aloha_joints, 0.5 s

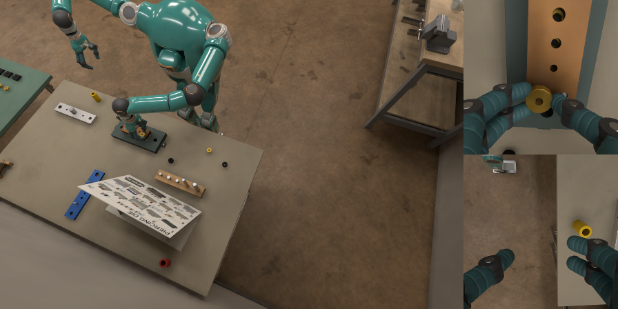R joints 69 116 -43 131 116 -87 39, 294 -372 1068, 1 0 -100, 100 0 1, 53, tips 0 -36 145, 12 34 146, -12 34 146. L joints 96 28 -70 72 -93 91 -117, 524 4 937, 0 0 -100, -100 -1 0, 17, tips 0 17 145, 12 -17 146, -12 -16 146. Torso joints 470. Base. Camera 879 661 1983, -36 -17 -92, -38 93 -2
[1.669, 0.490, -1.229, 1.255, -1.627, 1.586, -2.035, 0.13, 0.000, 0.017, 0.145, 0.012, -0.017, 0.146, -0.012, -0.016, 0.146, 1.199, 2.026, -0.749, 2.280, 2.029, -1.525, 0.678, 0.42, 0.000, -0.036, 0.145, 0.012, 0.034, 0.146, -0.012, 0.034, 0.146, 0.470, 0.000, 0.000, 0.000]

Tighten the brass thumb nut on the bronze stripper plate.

[1.678, 0.498, -1.246, 1.264, -1.616, 1.571, -2.886, 0.02, 0.000, 0.005, 0.139, 0.012, -0.006, 0.142, -0.012, -0.006, 0.142, 1.198, 2.028, -0.750, 2.281, 2.030, -1.524, 0.677, 0.42, 0.000, -0.036, 0.145, 0.012, 0.035, 0.146, -0.012, 0.035, 0.146, 0.470, 0.000, 0.000, 0.000]
